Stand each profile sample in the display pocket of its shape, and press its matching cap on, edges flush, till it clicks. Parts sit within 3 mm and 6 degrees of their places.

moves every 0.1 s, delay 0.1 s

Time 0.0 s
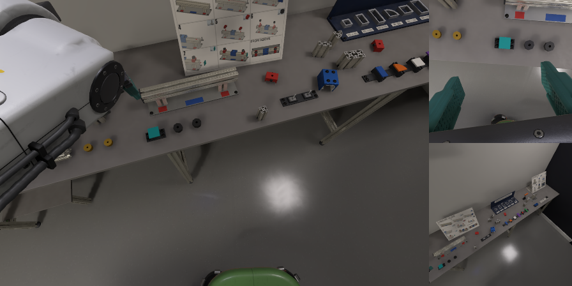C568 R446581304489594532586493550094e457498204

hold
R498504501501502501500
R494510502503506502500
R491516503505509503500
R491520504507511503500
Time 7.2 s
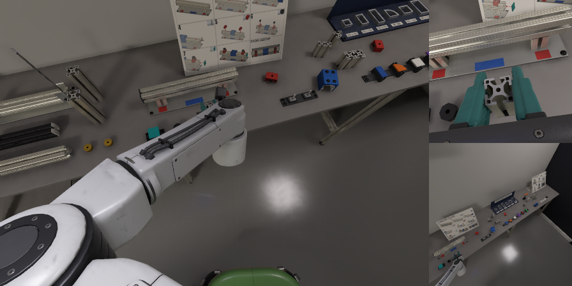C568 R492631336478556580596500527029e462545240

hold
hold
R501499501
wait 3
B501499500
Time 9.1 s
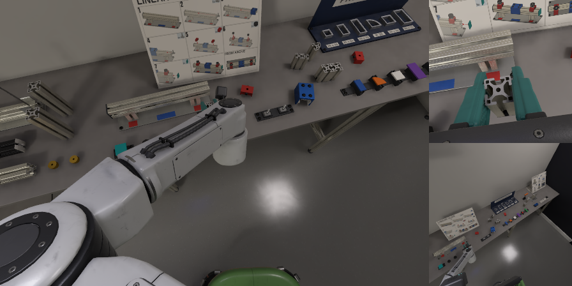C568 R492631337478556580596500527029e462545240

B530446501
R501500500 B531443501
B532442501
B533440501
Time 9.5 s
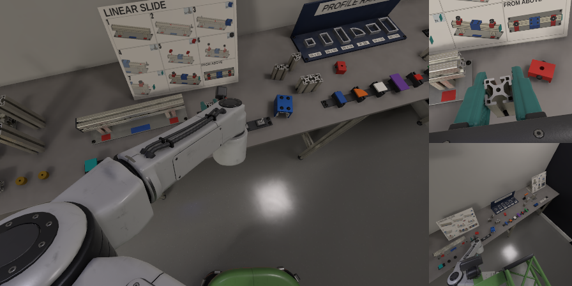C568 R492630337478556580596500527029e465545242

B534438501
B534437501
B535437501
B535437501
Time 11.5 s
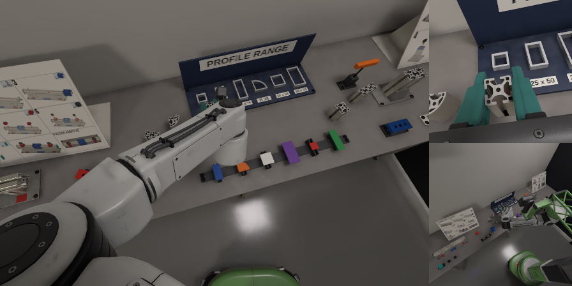C568 R492631337478556580596500527029e462545240

B510482500
B507487500
B504492500
hold
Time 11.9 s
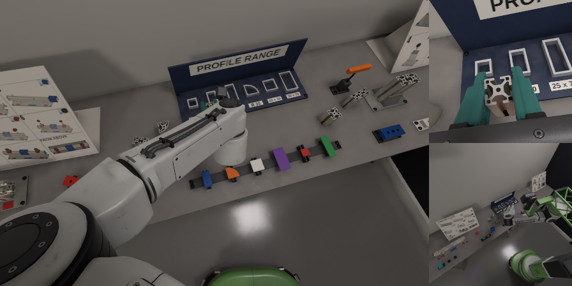C568 R492630337478556580596500527029e462545240

hold
hold
R494504500
R488509499500501500500
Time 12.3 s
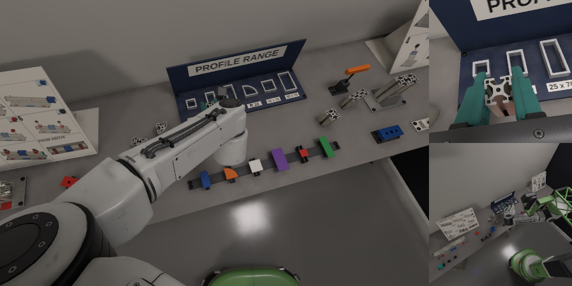C568 R491631337478556580596500527029e462545240

R481513499
R478515499500502500500
R481514499
R487510498
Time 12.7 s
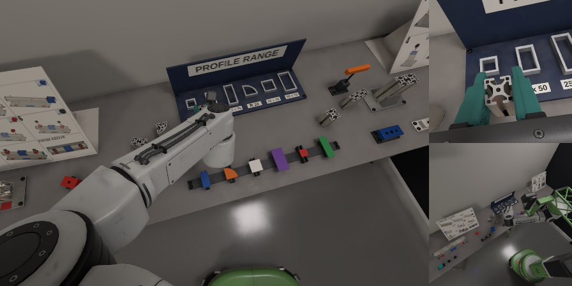C568 R484636336479556580597500525029e461547237

R494506499
hold
R500500500
hold
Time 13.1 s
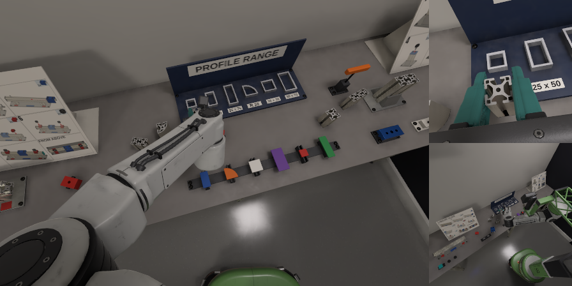C568 R482639336479556580597500525029e462548237

hold
R496501511
R492503523
R487505534500499500500
R486506539
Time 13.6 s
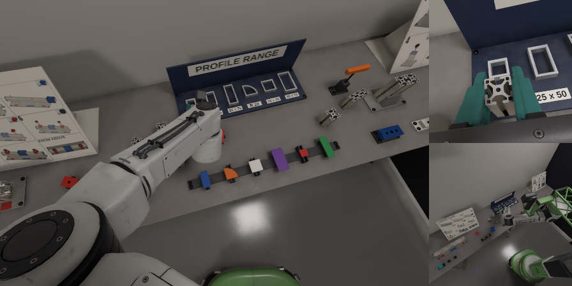C568 R478640345479556580597500525029e464548244

R486506538500499500500
R488507533
R492510521
R496514510
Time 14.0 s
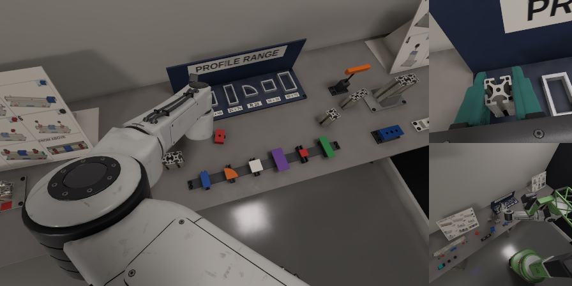C568 R473644358478556580597500526029e470550255

R499513503
R500511500
R500510499
R500509500
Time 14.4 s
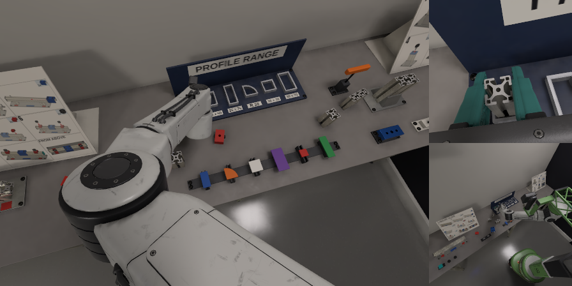C568 R473649359478556580597500526029e472554256

R500506500
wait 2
R500501499500500500514
R500500500
hold
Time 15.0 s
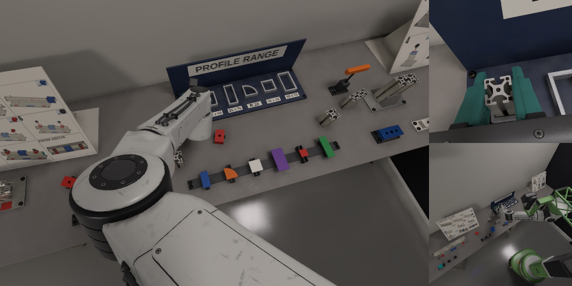C568 R473650359478556580597500526030e473555256

hold
hold
hold
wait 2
R501493496
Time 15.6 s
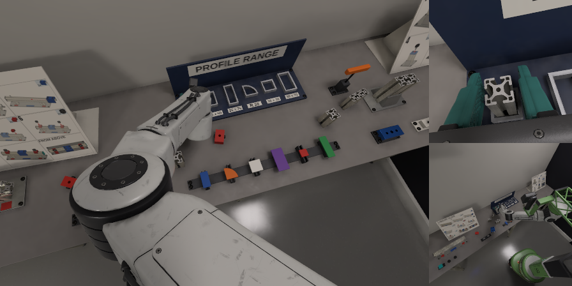C568 R473650359478556580597500526043e473555256

R502486492
R503477487
R503473484500498500512
R500475477500489500500
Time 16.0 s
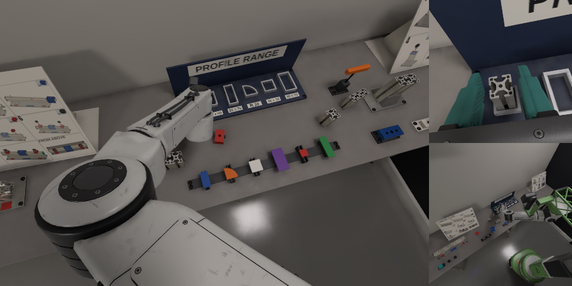C568 R474640353476555580596500529043e468549252

R496481471500479500500
R493488468500473500500
R491493468500470500500
R491498468500468500500
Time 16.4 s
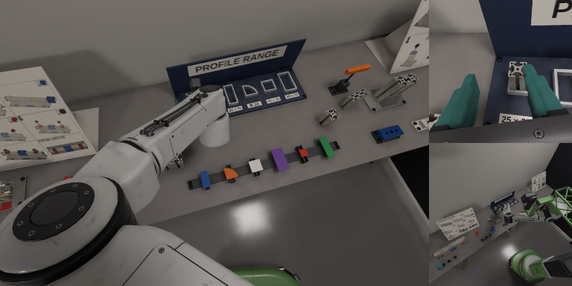C568 R471636340448556565578499563055e466550246

R491499468500467501500
R492501467500467501500
R492501467500467500500
R492502466500468500500
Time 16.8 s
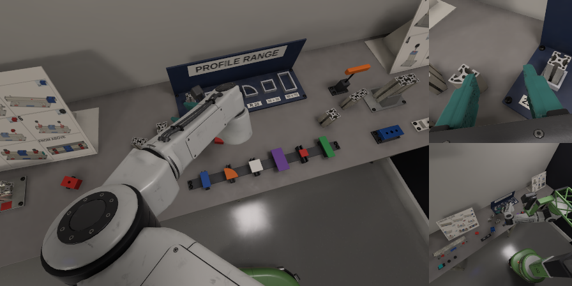C568 R467636326424556534541499591055e470559246

R493502465500468501500
R494503461500467501500
R494504458500468501500
R493505456500473500500
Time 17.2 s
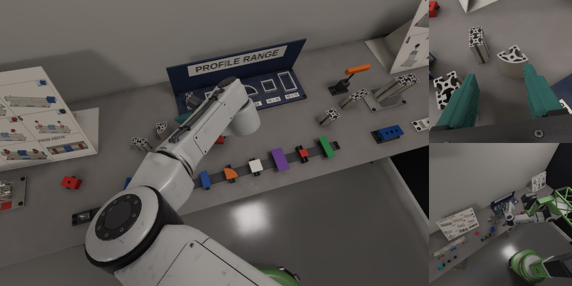C568 R465637312417555502502500600055e474567246

R493506456500479500500
R495506465500488500500
R497505477
R498503488
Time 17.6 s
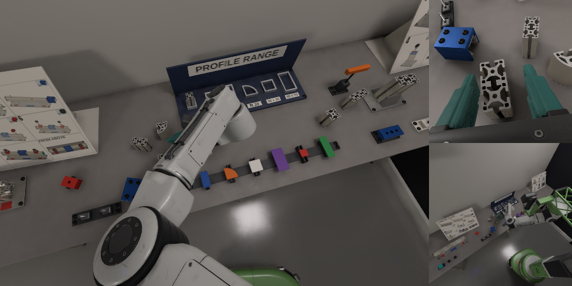C568 R463639297418555486483499599055e474571239

R499501495
hold
hold
R495508499
R490518498
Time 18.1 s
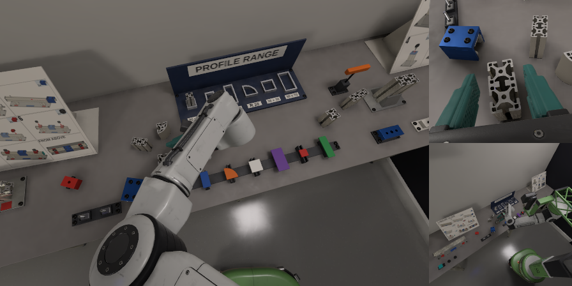C568 R463640296418555486483500599055e474571238

R486524497
R486525497499500500500
R488521497
R492514498500500500471
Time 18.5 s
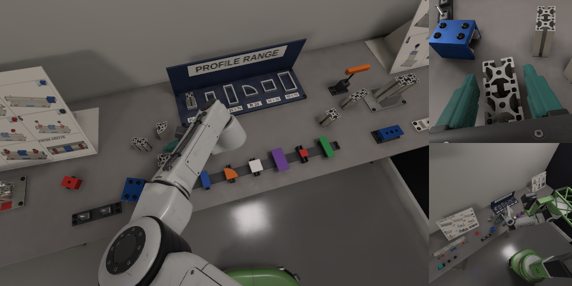C568 R456651295418555485483501598055e476575238

R496507499
R499503500
R500501500
hold
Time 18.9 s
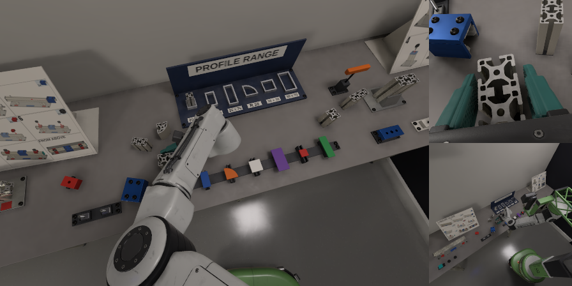C568 R455653295418555485483500598050e476575238

hold
hold
hold
hold
R500491500
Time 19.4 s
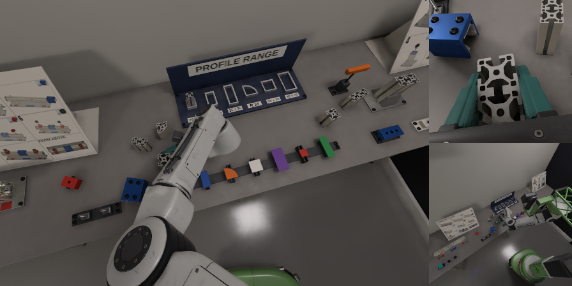C568 R455652295418555485483500598042e476575238

R501484500
R507481504500503500500
R515484510500506500500
R529488518500512501500
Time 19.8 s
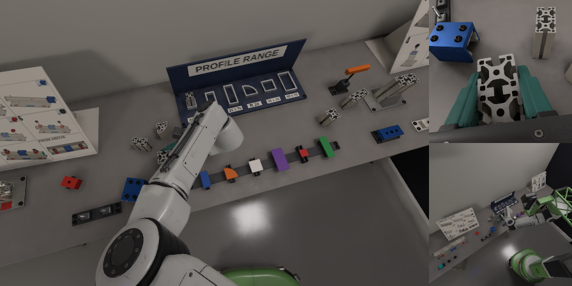C568 R458646297418555489487500599042e474572238

R541491526500517501500
R551493532500521500500
R556494534500523500500
R559494535500524500500
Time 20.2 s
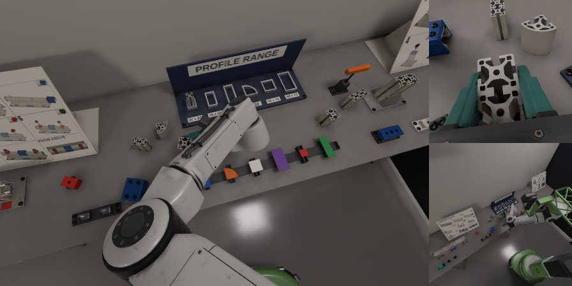C568 R478643309417555513516500599042e477571246

R560494536500524500500
R561495536500524500500
R561495535500524500500
R561494534500524499500
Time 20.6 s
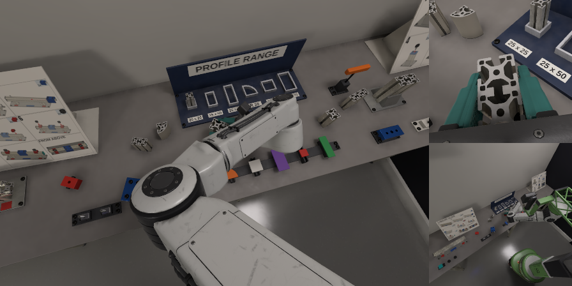C568 R504641324427555540548501587042e484570259

R560494535500524499500e519497525
R561494535500525500500
R562494534500525500500
R562494534500524500500
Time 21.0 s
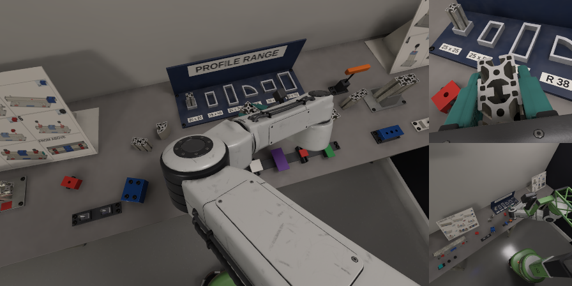C568 R533639341448555565579501562042e493568271

R562495534500524499500
R562496533500523499500
R561497532501521500500
R558500530500517500500
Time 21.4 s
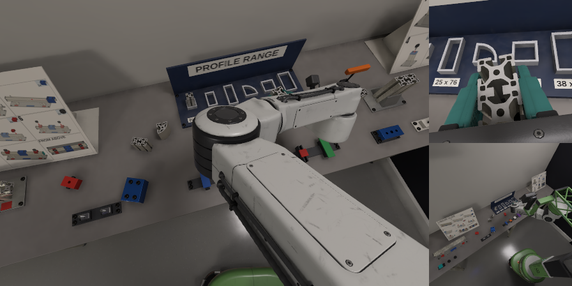C568 R556638353468555577593501538042e505566281

R551502526500512499500
R536503519500506499500
R522504512
R511503506
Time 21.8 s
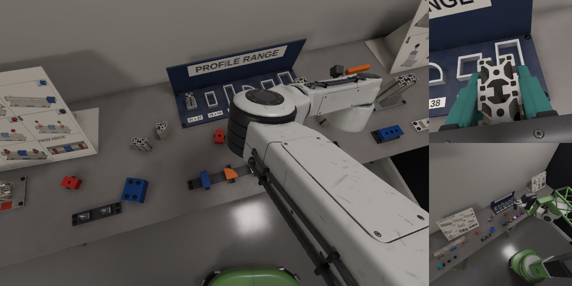C568 R573639362477555580596500527042e517566287

R504501502
hold
R500499500
hold
hold
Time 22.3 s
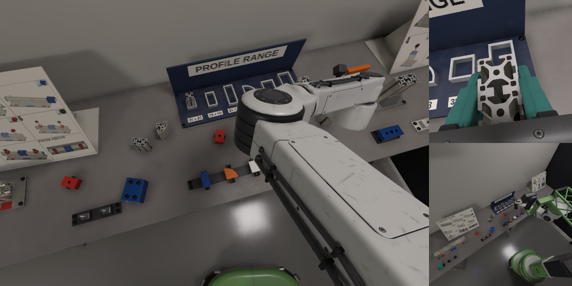C568 R573639362477555580596500527042e518567287

hold
hold
R497501511
R493503523
R490504534500501500500
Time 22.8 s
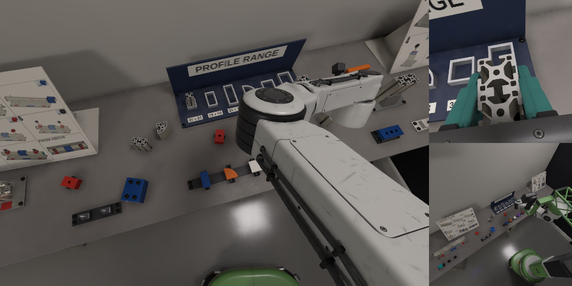C568 R572640367477555580596500527042e519566288

R490504540
R490505539
R491506533
R494509521
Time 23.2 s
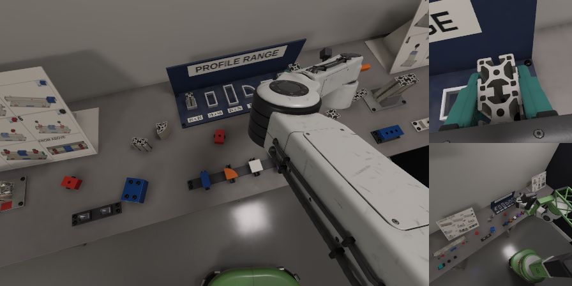C568 R568643383478555580596500527042e525565291

R497513510
R500513503
R500511500
R500510499
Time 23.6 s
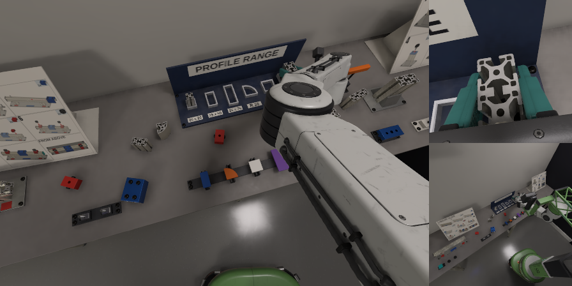C568 R567649385478555580596500526042e530568290

R500510500
R500504500
hold
hold
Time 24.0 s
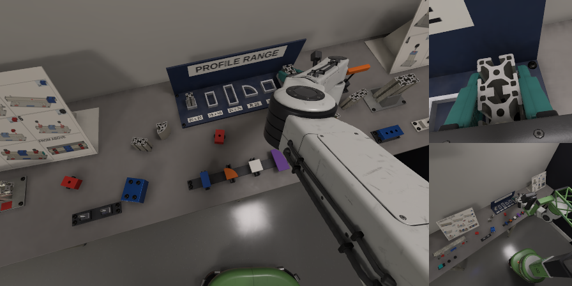C568 R567650385478555580596500526042e531569290

R500501500500500500513
hold
hold
R500500500
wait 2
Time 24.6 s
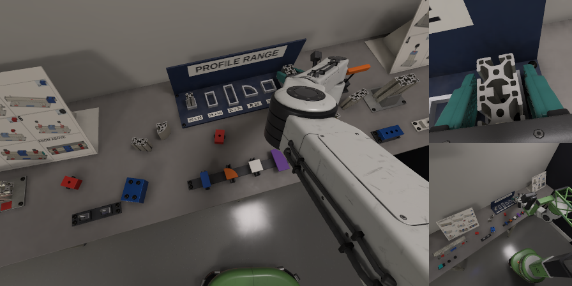C568 R567650385478555580596500526055e531569290

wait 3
R501493496
R502484491
R503474487
R505465483
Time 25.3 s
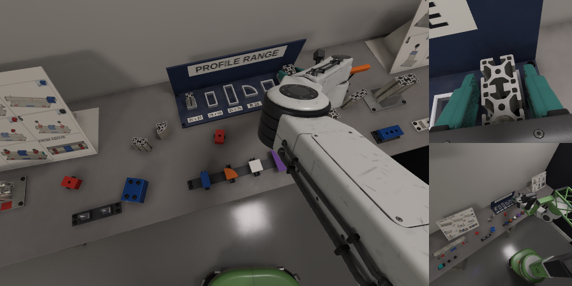C568 R568643381478555581596500526055e526567290

R507455476e472479503
R508447472e472474504
R509443470
R510442470500501500500
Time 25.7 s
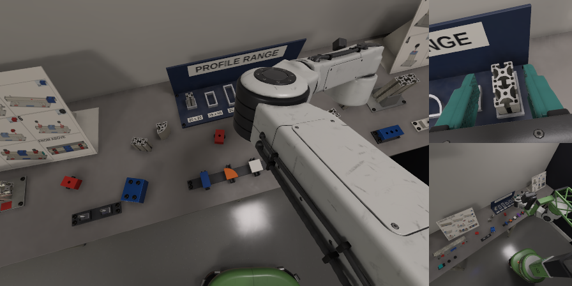C568 R571624371478555581597500526055e514557291

R516442471500507500500
R523445474500515500483
R531457479500524500500
R535469486500530500500
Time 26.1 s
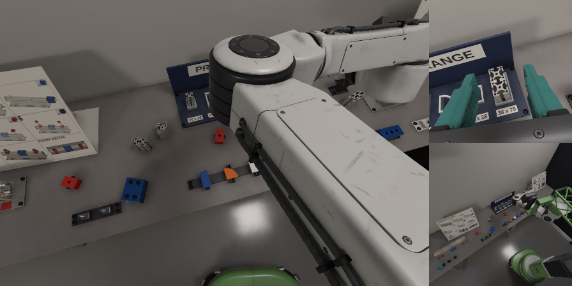C568 R580602360495555583600500506055e505545292

R536480491501533500500
R537488494501534500500
R536494495500534500500
R536498497500535499500
